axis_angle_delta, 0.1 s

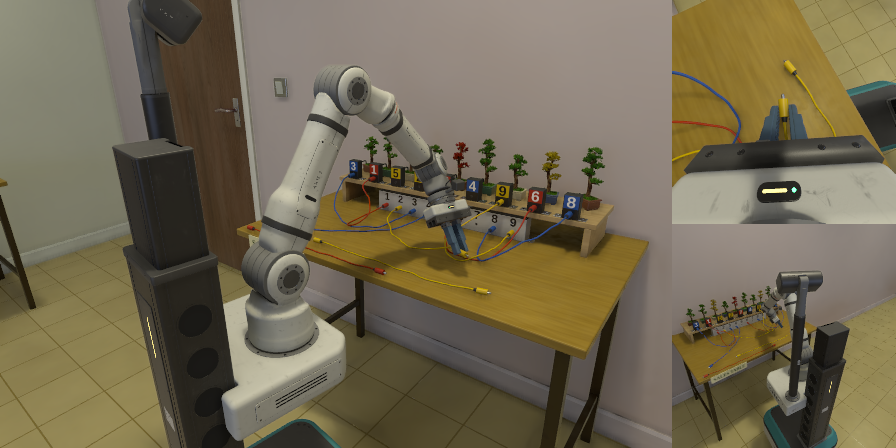R 529 -119 75, -12 -56 -82, -98 20 1, 13. Base. Camera -370 -766 568, 57 74 -36, 78 -63 -4

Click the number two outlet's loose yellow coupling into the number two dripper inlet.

position: 1.2 2.7 1.5; rotation: -0.03 0.00 1.00 10.0; gripper: 0.0
base: 0.0 0.0 0.0
